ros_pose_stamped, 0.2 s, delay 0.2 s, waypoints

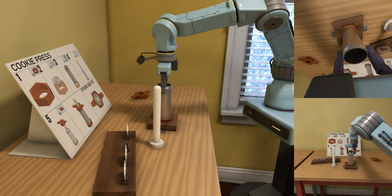R 647 83 999, 1 0 -100, 38 92 0, 50. Base. Camera 918 922 1256, -23 -92 -33, -97 24 0
pose: {position: {x: 0.6474, y: 0.0832, z: 0.9992}, orientation: {x: 0.194, y: 0.981, z: 0.000, w: 0.004}}
gripper: {position: 0.0500}
base: {forward: 0.0000, left: 0.0000, turn_left: 0.000}

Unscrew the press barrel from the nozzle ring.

pose: {position: {x: 0.6589, y: 0.0836, z: 0.9967}, orientation: {x: -0.042, y: 0.999, z: -0.001, w: 0.002}}
gripper: {position: 0.0401}
base: {forward: 0.0000, left: -0.0001, turn_left: 0.000}
